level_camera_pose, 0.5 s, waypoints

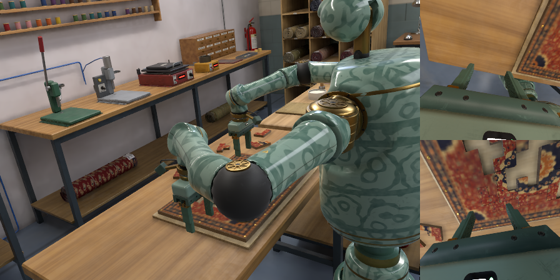R 64 544 1280, 0 100 0, -58 0 -81, 69. L -84 498 764, 1 100 0, 58 0 81, 69. Base. Camera 1511, -4 36 93, 99 12 0
R516636570500600500442500419069 L479624441501600500558500581069 B500500500

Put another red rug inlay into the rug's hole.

B501472569
